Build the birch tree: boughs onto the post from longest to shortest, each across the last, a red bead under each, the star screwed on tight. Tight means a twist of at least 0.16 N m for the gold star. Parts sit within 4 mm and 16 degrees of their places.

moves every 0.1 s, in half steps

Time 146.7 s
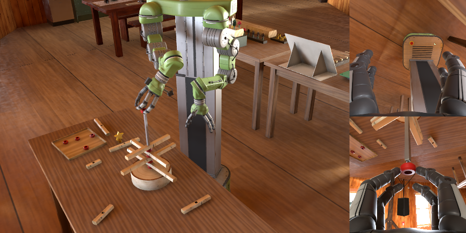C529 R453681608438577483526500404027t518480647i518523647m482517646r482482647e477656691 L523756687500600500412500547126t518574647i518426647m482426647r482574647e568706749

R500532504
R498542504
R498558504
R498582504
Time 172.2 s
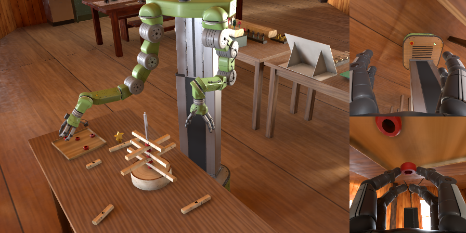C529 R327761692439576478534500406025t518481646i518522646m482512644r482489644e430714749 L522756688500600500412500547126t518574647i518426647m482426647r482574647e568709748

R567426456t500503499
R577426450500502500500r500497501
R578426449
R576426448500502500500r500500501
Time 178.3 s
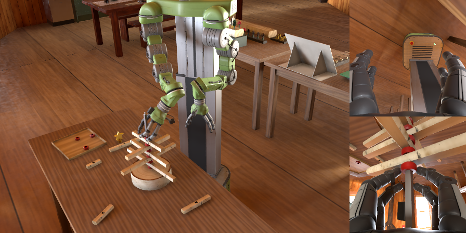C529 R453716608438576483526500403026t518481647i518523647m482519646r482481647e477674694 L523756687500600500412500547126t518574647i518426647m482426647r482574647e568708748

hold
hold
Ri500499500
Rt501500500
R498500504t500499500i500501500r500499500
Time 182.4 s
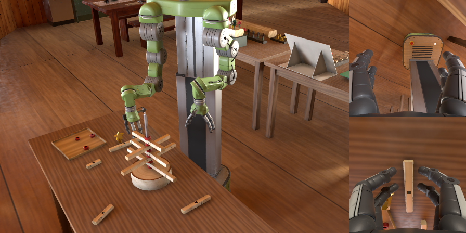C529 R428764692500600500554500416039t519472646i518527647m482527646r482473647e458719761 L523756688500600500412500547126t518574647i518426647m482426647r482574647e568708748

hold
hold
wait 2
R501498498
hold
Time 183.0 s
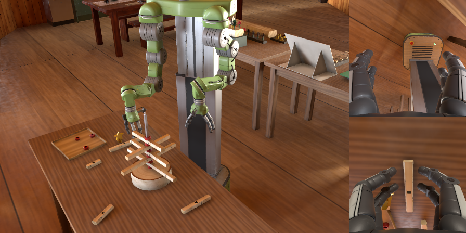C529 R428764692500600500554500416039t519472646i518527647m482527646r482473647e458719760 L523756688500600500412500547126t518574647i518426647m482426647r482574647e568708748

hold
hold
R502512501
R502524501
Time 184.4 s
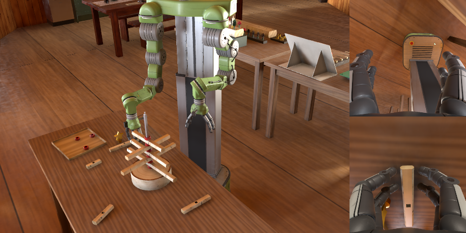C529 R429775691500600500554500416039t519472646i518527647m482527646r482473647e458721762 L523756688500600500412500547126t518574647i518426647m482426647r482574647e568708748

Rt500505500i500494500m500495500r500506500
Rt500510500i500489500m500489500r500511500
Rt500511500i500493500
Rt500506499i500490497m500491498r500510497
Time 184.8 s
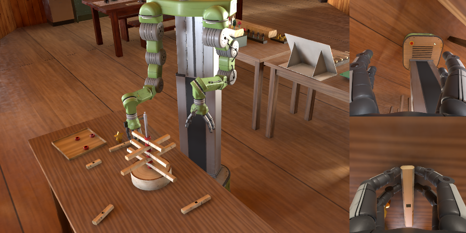C529 R429775691500600500554500416023t519481647i518520647m482520647r482481647e458721762 L523756688500600500412500547126t518574647i518426647m482426647r482574647e568708748

Rt500513495i500478491m500480492r500521491
Rt500521490i500467483m500468483r500532483
R500494500i500469484m500469484r500531484
R500482500m500470485
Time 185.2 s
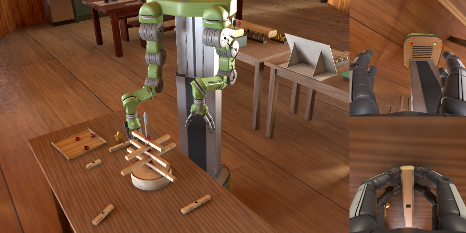C529 R429774691500600500554500416020t519482646i518518646m482518646r482482646e458721762 L523756688500600500412500547126t518574647i518426647m482426647r482574647e568708748

R506464497r500531484
R516444491t500521490i500469484r500532483
R532428479m500469484
R548418465500498500500
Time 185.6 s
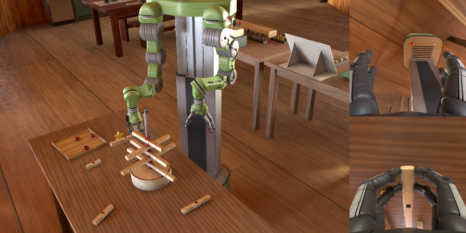C529 R433762688500600500554500416020t519482646i518518646m482518646r482482646e458719759 L523756688500600500412500547126t518574647i518426647m482426647r482574647e568708748

R563416454
R568416450501496498500
R568416450t500521490i500468484r500533483
R567414452500496500500
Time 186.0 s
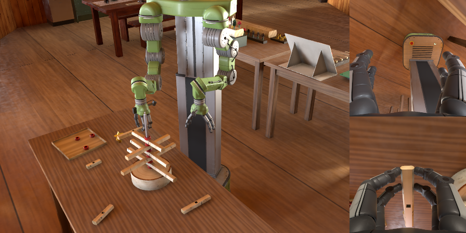C529 R447745678500600500556500417020t519482646i518518646m482518646r482482646e458712750 L523756688500600500412500547126t518574647i518426647m482426647r482574647e568708748

R568414455
R567414456
R566414454499498497500
R566414454499496497500
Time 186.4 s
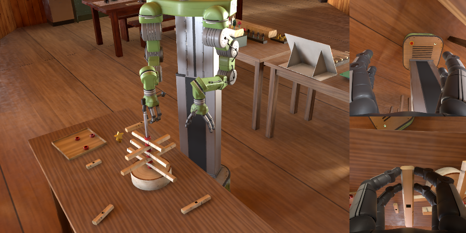C529 R460728668500600501558500418020t519482646i518518646m482518646r482482646e461695741 L523756688500600500412500547126t518574647i518426647m482426647r482574647e568708748

R566414454
R566414454500498500500
R566414454500496500500
R565414455
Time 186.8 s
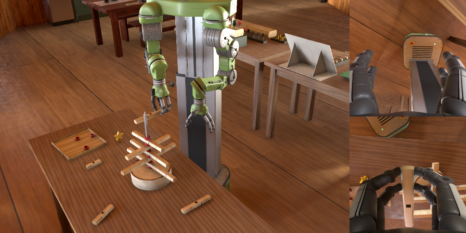C529 R474710658500600501560501420020t519482646i518518646m482518646r482482646e466677730 L523756687500600500412500547126t518574647i518426647m482426647r482574647e568708748

R565416455498498499500
R564416453498498499500
R560416451498496499500
R556414446
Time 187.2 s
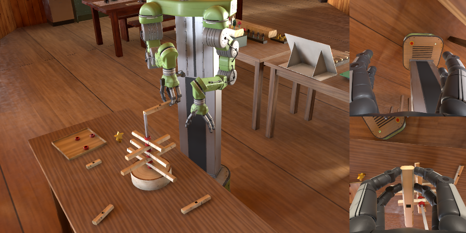C529 R487693648500600501561501421020t519482646i518518646m482518646r482482646e472660719 L523756687500600500412500547126t518574647i518426647m482426647r482574647e568708748

R547418437498496499500
R534424425498496499500
R506438417498496499500
R471458410496496500500
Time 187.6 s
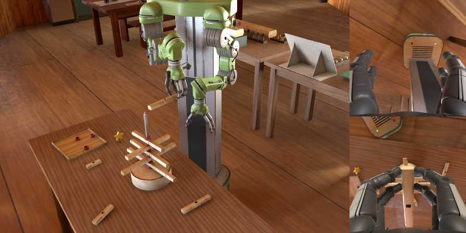C529 R492679632499600502563502422020t519482646i518518646m482518646r482482646e477643703 L523756687500600500412500547126t518574647i518426647m482426647r482574647e568708748

R443484415496496500500
R432506432496496498500e470496445
R439516453e471504466
R456514472496498500500e478510481
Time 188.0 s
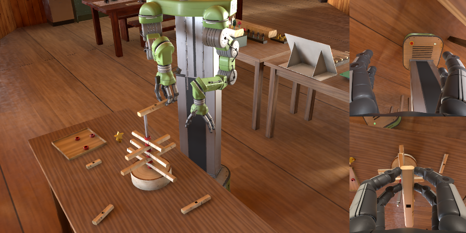C529 R481679618500600502565501424020t519482646i518518646m482518646r482482646e472639691 L523756687500600500412500547126t518574647i518426647m482426647r482574647e568707748

R475508487e487512491
R490504497e495510497
R495502502e497506501
hold
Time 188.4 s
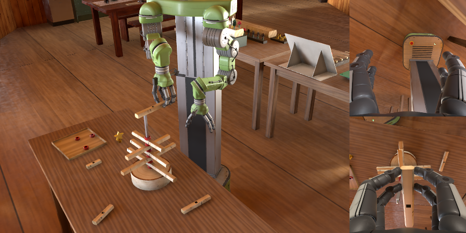C529 R479680617500600501565501424020t519482646i518518646m482518646r482482646e471640690 L523756688500600500412500547126t518574647i518426647m482426647r482574647e568707749

hold
R488498505
R480498507498500499500
R464500512
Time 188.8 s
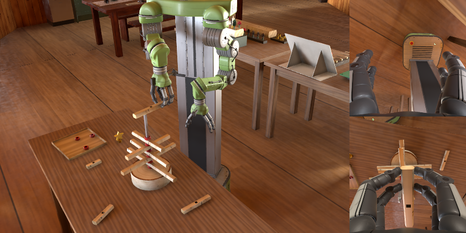C529 R476680617500600500565500424020t519482646i518518646m482518646r482482646e470641691 L523756687500600500412500547126t518574647i518426647m482426647r482574647e568707749

R453502516
R457506513
R472512510
R488520505
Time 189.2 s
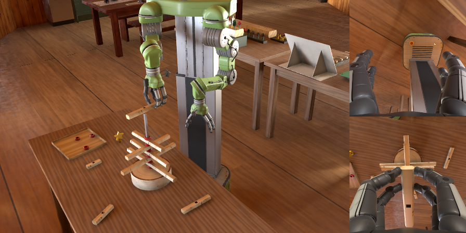C529 R469683619500600500565500424020t519482646i518518646m482518646r482482646e465643693 L523756688500600500412500547126t518574647i518426647m482426647r482574647e568707749

R496524503
R501522503
R500518504
R500510504
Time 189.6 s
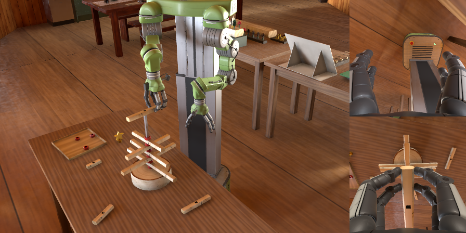C529 R469687619500600500565500424020t519482646i518518646m482518645r482482646e465647693 L523756688500600500412500547126t518574647i518426647m482426647r482574647e568707749

Rt499522489
R498500504
hold
R498500504
R498508504
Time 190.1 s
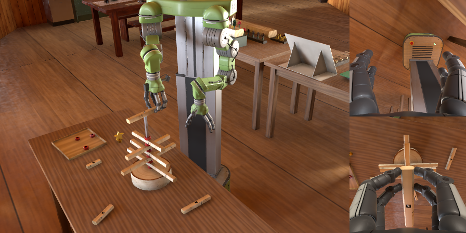C529 R469688619500600500565500424019t518482645i518518646m482518645r482482646e465648693 L523756687500600500412500547126t518574647i518426647m482426647r482574647e568707749

R499520502
R497542501
R499560502
R496582503
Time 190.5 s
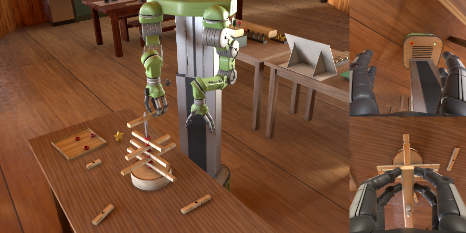C529 R469695619500600500565500424019t518482645i518518646m482518645r482482646e465655693 L523756688500600500412500547126t518574647i518426647m482426647r482574647e568707749

R496592503
R498582504
R498562504
R499540502
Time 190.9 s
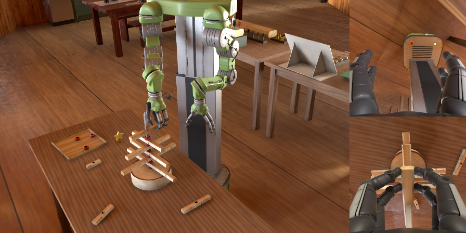C529 R469712619500600500565500424019t518482645i518518646m482518645r482482646e465667694 L523756687500600500412500547126t518574647i518426647m482426647r482574647e568707748

R499526502
hold
R498502504
hold
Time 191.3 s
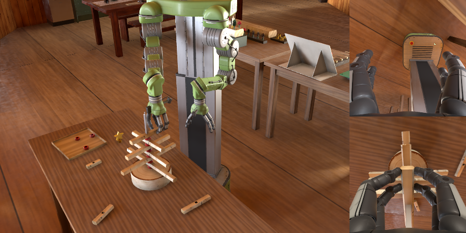C529 R469716619500600500565500424019t518482645i518518646m482518645r482482646e465669695 L523756688500600500412500547126t518574647i518426647m482426647r482574647e568707749

hold
Rt500517492i500475489m500475489r500525488
R499500502t500506498i500491497m500491497r500509497
Rt500499500i500501500m500501500r500499500
Rt500499500i500501500m500501500r500499500
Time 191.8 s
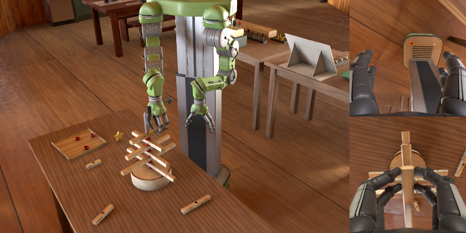C529 R469716619500600500565500424023t518480646i518519646m482520646r482480646e465669695 L523756688500600500412500547126t518574647i518426647m482426647r482574647e568707748

R496500503t500499500i500501500m500501500r500499500
Rt500498500i500502500m500502500r500498500
Rt500494500i500506500m500506500r500494500
Rt500491500i500509500m500509500r500492500
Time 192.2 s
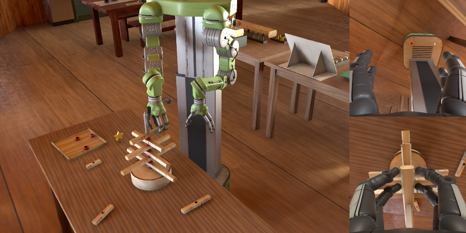C529 R468716619500600500565500424031t518476646i518523646m482523646r482477646e465669695 L523756687500600500412500547126t518574647i518426647m482426647r482574647e568707748

Rt500494500i500507500m500507500
hold
R501496503
R502488505
